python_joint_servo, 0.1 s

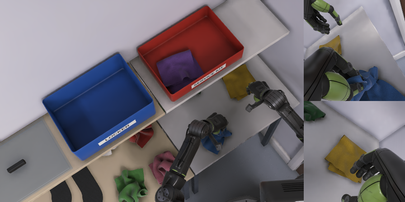R joints 15 27 -4 110 17 -86 22, 498 -315 117, 0 0 -100, 98 -19 0, 43, tips 15 18 124, 21 76 126, 4 75 126, -12 76 121, -28 78 109. L joints 59 10 -71 78 73 -61 -27, 465 -100 106, -1 0 -100, -9 100 0, 0, tips 17 -38 125, 22 -53 126, 4 -50 126, -13 -47 121, -28 -49 110. Torso joints 469. Base. Camera 51 321 1932, 36 -13 -92, -55 -83 -10
right.servo_j([0.270, 0.475, -0.077, 1.912, 0.293, -1.505, 0.383])
right.gripper.move(0.043)
right.move_thumb(0.015, 0.018, 0.124)
right.move_index(0.021, 0.076, 0.126)
right.move_middle(0.004, 0.075, 0.126)
right.move_ring(-0.012, 0.076, 0.121)
right.move_little(-0.028, 0.078, 0.109)
left.servo_j([1.024, 0.176, -1.238, 1.358, 1.282, -1.062, -0.474])
left.gripper.move(0.000)
left.move_thumb(0.017, -0.038, 0.125)
left.move_index(0.022, -0.053, 0.126)
left.move_middle(0.004, -0.050, 0.126)
left.move_ring(-0.013, -0.047, 0.121)
left.move_little(-0.028, -0.049, 0.110)
torso.move(0.469)
base.move(0.000, 0.000, 0.000)

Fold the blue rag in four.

right.servo_j([0.269, 0.475, -0.077, 1.910, 0.293, -1.503, 0.382])
right.move_index(0.021, 0.076, 0.125)
right.move_middle(0.004, 0.075, 0.125)
left.servo_j([1.037, 0.179, -1.259, 1.356, 1.296, -1.046, -0.470])
left.move_thumb(0.019, -0.069, 0.109)
left.move_index(0.019, -0.033, 0.117)
left.move_middle(0.005, -0.042, 0.120)
